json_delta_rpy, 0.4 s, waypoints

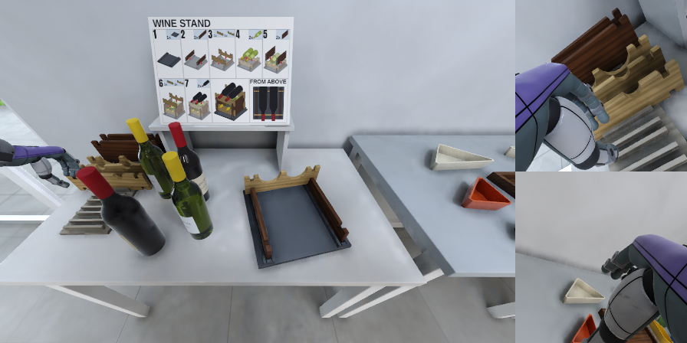R 382 -441 397, 32 -22 -92, 76 -52 39, 96, tips 15 -12 123, 21 106 124, 4 106 125, -13 107 122. L 519 548 159, 0 0 -100, -100 -2 0, 27, tips 15 -26 125, 21 -68 125, 4 -68 125, -13 -68 122. Base. Head 0 43. Camera 165 0 514, 73 0 -68, 0 -100 0

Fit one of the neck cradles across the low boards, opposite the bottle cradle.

{"right": {"position": {"x": 5.3, "y": 0.1, "z": -1.8}, "rotation": {"roll": 0.0, "pitch": 0.3, "yaw": 0.0}}, "left": {"position": {"x": 4.4, "y": -0.7, "z": -2.3}, "rotation": {"roll": 0.0, "pitch": 0.3, "yaw": 0.0}, "thumb": {"thumb_x": -0.5, "thumb_y": -0.9, "thumb_z": 0.0}, "middle": {"middle_x": 0.0, "middle_y": -0.1, "middle_z": 0.0}, "ring": {"ring_x": 0.0, "ring_y": -0.2, "ring_z": 0.0}}, "base": {"forward": 74.3, "left": 0.0, "turn_left": -0.1}}
